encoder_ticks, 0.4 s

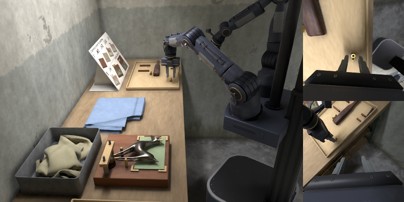R joints -64 16 -47 121 -26 24 43, 452 -108 156, 52 10 -85, -5 -99 -15, 50. L joints -16 63 8 53 -28 73 -35, 610 25 48, 0 0 -100, -91 -42 0, 31. Torso joints 443. Base. Camera -326 1266 731, 58 -65 -49, -76 -65 -5
1318,2234,1518,3423,1755,2323,2532,50,1868,2770,2143,2654,1732,2880,1655,31,443,0,0,2048

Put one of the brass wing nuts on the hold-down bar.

1317,2234,1518,3423,1754,2323,2532,50,1881,2790,2144,2672,1722,2837,1627,0,443,0,0,2048
